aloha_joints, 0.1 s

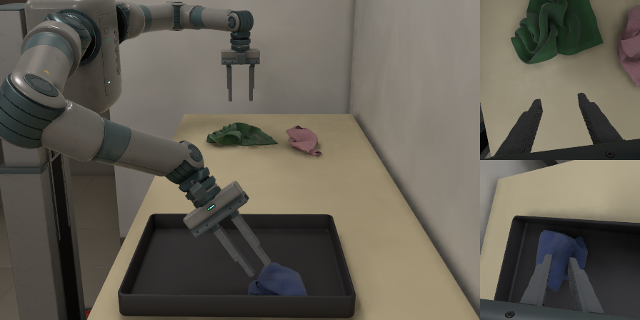R joints 57 82 -92 125 -160 57 -19, 519 -515 71, 59 -22 -77, -80 -7 -59, 28. L joints 81 75 -82 123 87 -91 142, 462 419 205, 0 0 -100, 100 8 0, 60. Torso joints 767. Base. Camera 516 -1547 653, -3 94 -33, 100 3 -1
[1.408, 1.314, -1.431, 2.147, 1.527, -1.581, 2.480, 0.47, 0.991, 1.435, -1.614, 2.174, -2.798, 1.000, -0.323, 0.22, 0.767, 0.000, 0.000, 0.000]

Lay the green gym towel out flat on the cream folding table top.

[1.408, 1.313, -1.431, 2.146, 1.527, -1.581, 2.479, 0.47, 1.125, 1.431, -1.544, 2.152, -2.392, 1.090, -0.592, 0.22, 0.767, 0.000, 0.000, 0.000]
